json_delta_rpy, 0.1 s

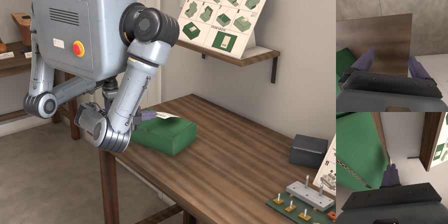R 285 -5 129, 94 -30 -14, 15 0 99, 0. L 295 248 52, 0 0 -100, 47 88 0, 94. Base. Camera -865 -1037 850, 70 58 -42, 64 -77 0

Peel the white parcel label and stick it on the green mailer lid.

{"right": {"position": {"x": -1.8, "y": 0.0, "z": -7.1}, "rotation": {"roll": -0.1, "pitch": 0.4, "yaw": 0.0}}}
